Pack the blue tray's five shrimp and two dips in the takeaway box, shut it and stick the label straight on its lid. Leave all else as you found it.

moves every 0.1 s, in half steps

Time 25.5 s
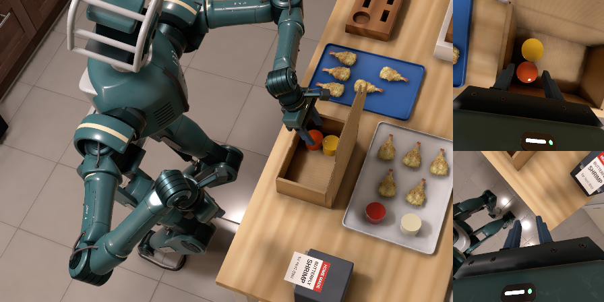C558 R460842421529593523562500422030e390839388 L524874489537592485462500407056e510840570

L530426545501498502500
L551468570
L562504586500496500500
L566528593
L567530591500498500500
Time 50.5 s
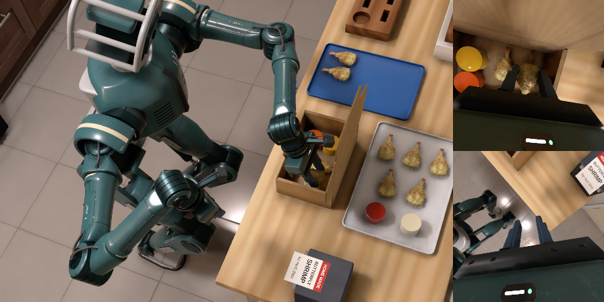C558 R460842421529593523562500422030e390839388 L523881457536592486462500407040e502839539

L502546495500500500506
L498520497
L500508500
hold
hold
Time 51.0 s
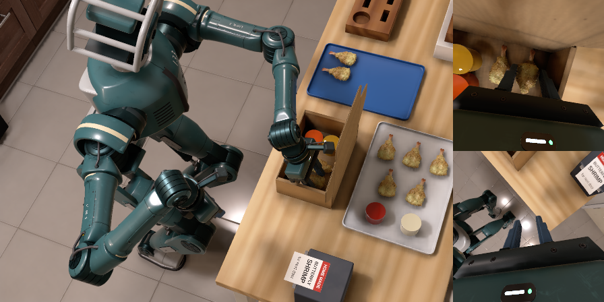C558 R460842421529593523562500422030e390839388 L523885456536592486462500407046e502842539

hold
L498484501
L498464501
L496432505
L494412515
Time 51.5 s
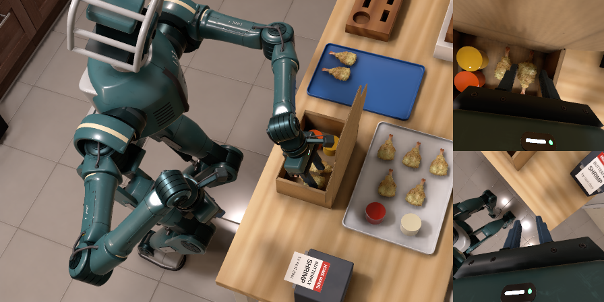C558 R460842421529593523562500422030e390839388 L523876457536592486462500407046e502838539

L498416545
L507440574
L518468598
L523490606
L523506611501500502500
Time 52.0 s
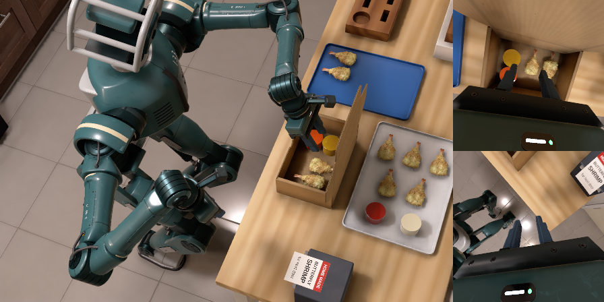C558 R460842421529593523562500422030e390839388 L526865478536592485462500408046e507832556

L524510613501500502503
L524508613
L525508610502498503500
L526508612
L525510610
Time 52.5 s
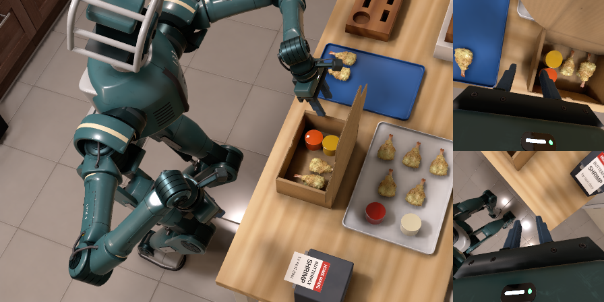C558 R460842421529593523562500422030e390839388 L532867507535593486463500407049e508837584

L527514609501500502500
L529518608
L532522606501500502500
L532526606501500502503
L534530600
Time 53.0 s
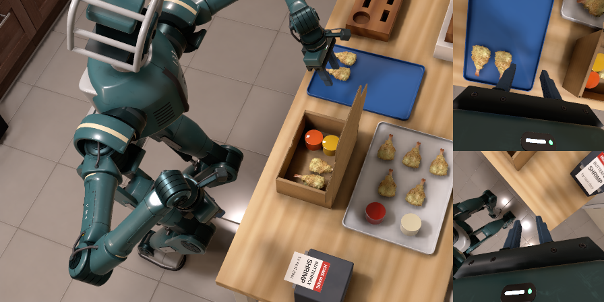C558 R460842421529593523562500422030e390839388 L540872535534593486462500407052e500842609

L533532591
L528526569
L519520547
L509510520
hold
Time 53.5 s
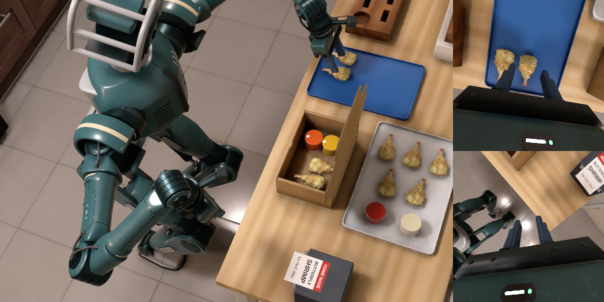C558 R460842421529593523562500422030e390839388 L545877548534593486462500407052e493845621

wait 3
L500500500
hold
hold
L503510498501502502500
L509524495501504502500
L514542492501506502500
L518550492499506503500e504508495
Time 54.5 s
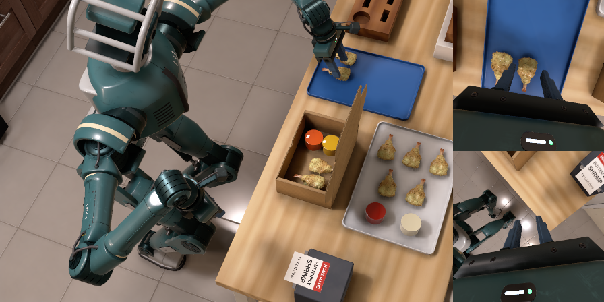C558 R460842421529593523562500422030e390839388 L547883547532594486460500408052e493846620

L517544493498504501500
L510532494
L503516498
L502506499
hold
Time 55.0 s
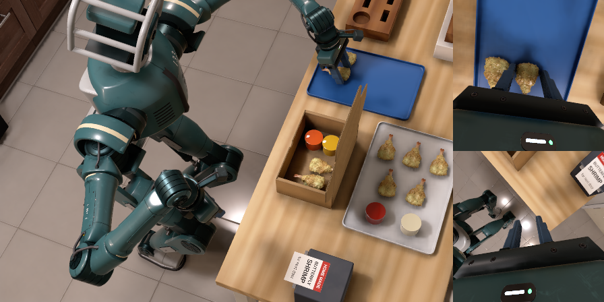C558 R460842421529593523562500422030e391840388 L549889546532593485459499409052e494848619

L500500500500500500497
hold
L500500500500500500497
hold
L500500500500500500497
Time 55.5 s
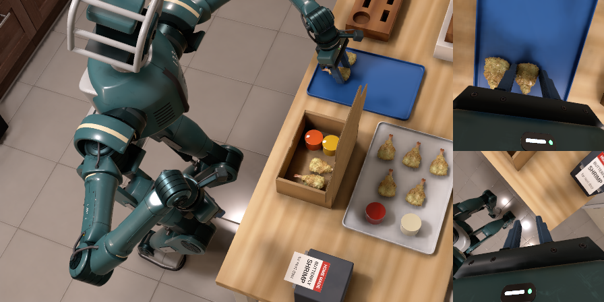C558 R460842421529593523562500422030e391840388 L549889546532593485459499409044e494848619

hold
L500500500500500500497
hold
L500500500500500500497
hold
L500498500
L500488500
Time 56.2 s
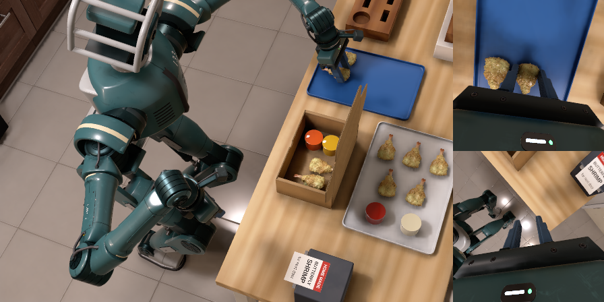C558 R460842421529593523562500422030e390840388 L549889546532594485459499409040e494848619

L500474500
L501454493
L499442487500500500497
L500448484
L500464488
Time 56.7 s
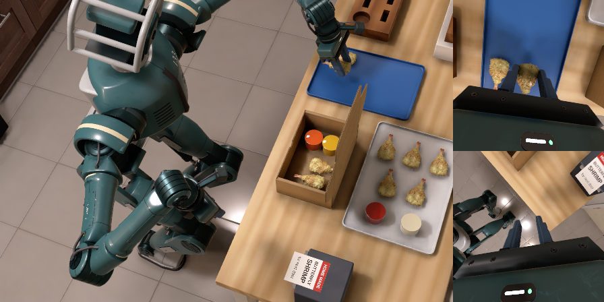C558 R460842421529593523562500422030e390840388 L549878544532593485458499409040e496844616

L501484493
L501494497
hold
hold
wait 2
L496490489
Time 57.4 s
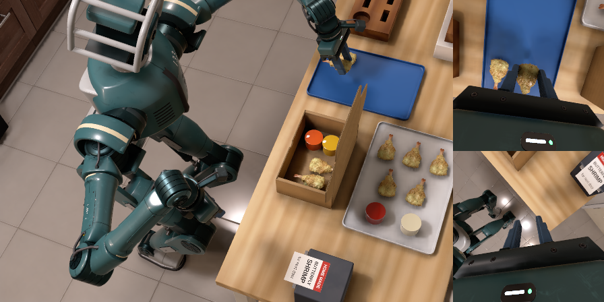C558 R460842421529593523562500422030e391840388 L549876544532593485459499409039e496844615

L491478475
L482462453502500499500
L475452436502498499500
L468448419499498498500
L466452411499498498500
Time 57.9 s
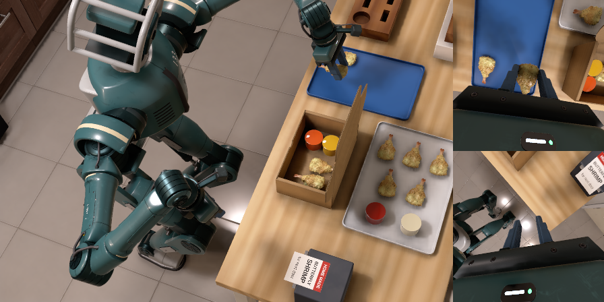C558 R460842421529593523562500422030e391840388 L544866531533593485459500409039e502840605

L465462405
L466470402
L466478400499500498500
L467484401499498498500e514476414
L468490399499498498500e508474408
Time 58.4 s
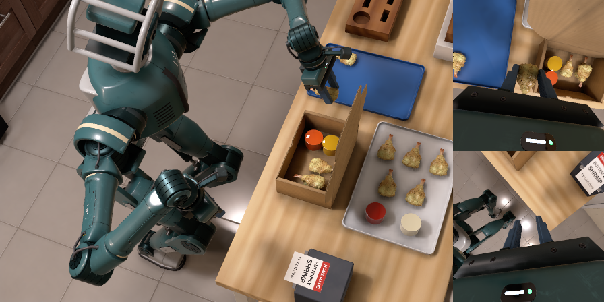C558 R460842421529593523562500422030e390839388 L535859505533593485460500408039e508833583

L468494399
L467496397499500498500
L468498399
L470512402499498498500
L479534413499498498500
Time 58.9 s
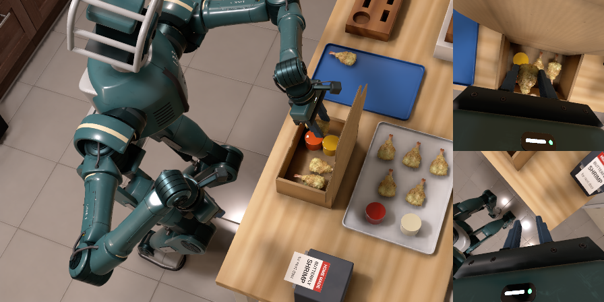C558 R460842421529593523562500422030e390840388 L527859479535593486461500408039e507829558

L492566438
L507590468
L514598488
L510592494
L506568499
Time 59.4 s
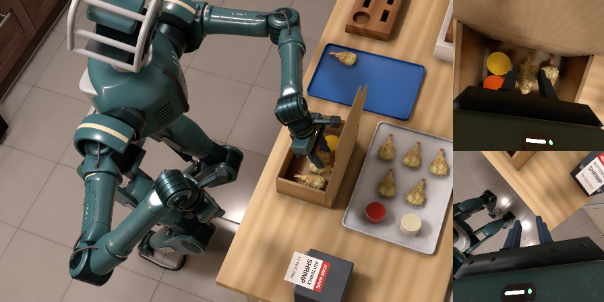C558 R460842421529593523562500422030e390840388 L528880470535593486462500408039e507839551

L503546501499500498507
L500522500
L500508500
hold
hold
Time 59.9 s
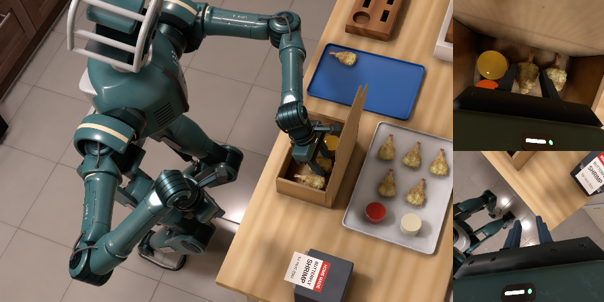C558 R460842421529593523562500422030e390840388 L528886470536592486462500408046e507843552

hold
L500482500
L498462501
L495430503
L494410510
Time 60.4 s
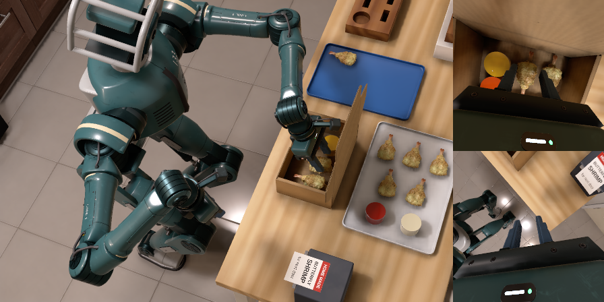C558 R460842421529593523562500422030e390840388 L528879470536592486462500408046e507839552

L499414539
L506436572501502502500
L516468597
L520492608501502502500
L520508613501502502500
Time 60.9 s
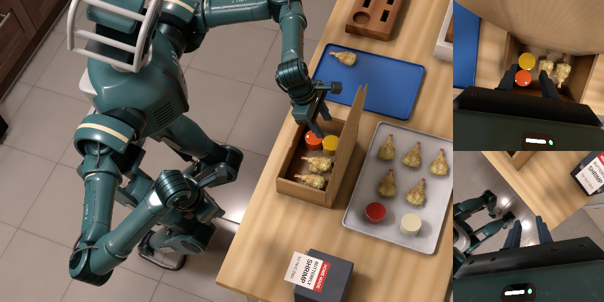C558 R460842421529593523562500422030e390840388 L530865489535592485461500408046e509834569

L520510613501504502500
L522510612
L523510611501502502500
L525512610501502502500
L528516611501502502503
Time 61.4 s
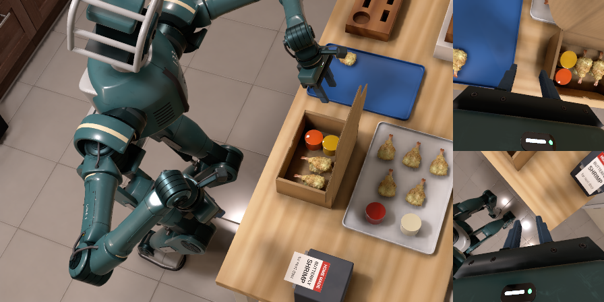C558 R460842421529593523562500422030e390840388 L535867518534593484458500409046e505838597

L531518611501502502500
L533520608501502502500
L538522607501502502500
L538524605501502502500
L538524600501502502500e454506560
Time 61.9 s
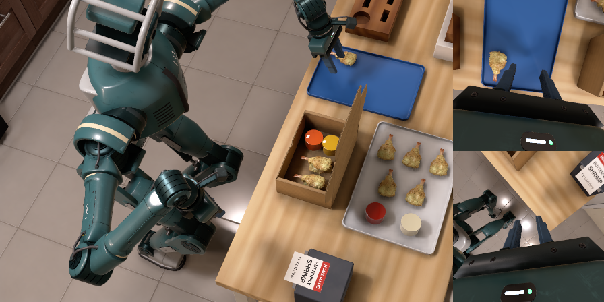C558 R460842421529593523562500422030e390840388 L544873546533593484456500410049e494843619

L537524594e456502552
L530520573500502500500
L520514548
L511506524
hold
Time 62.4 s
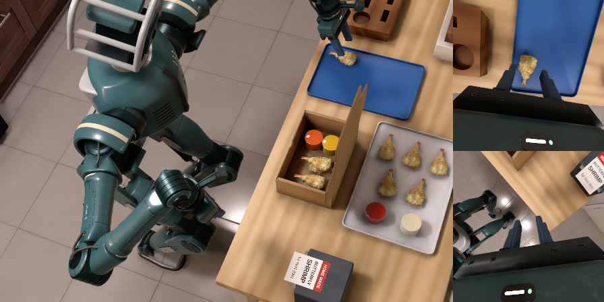C558 R460842421529593523562500422030e390839388 L551877563532593483455499411049e486844627

hold
hold
hold
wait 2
L503510496
L508524493
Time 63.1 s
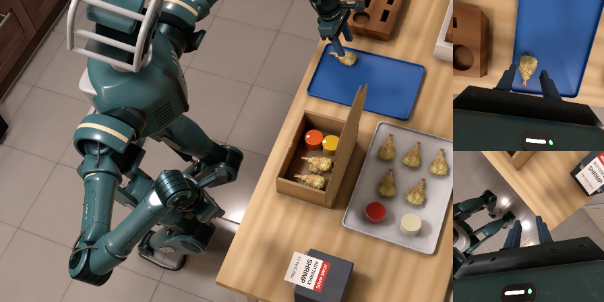C558 R460842421529593523562500422030e390839388 L551878562532593483455500411049e487844627

L513542490
L516550488
L514546492
L511534496
L505516497
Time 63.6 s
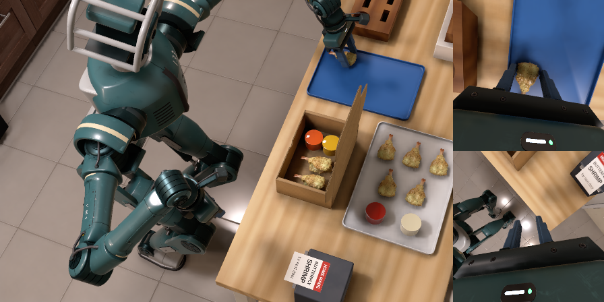C558 R460842421529593523562500422030e390839388 L555889560532593484455500411049e488847625

hold
L500500500
L500500500502500499497
hold
L500500500500500500500
L500500500500500500497
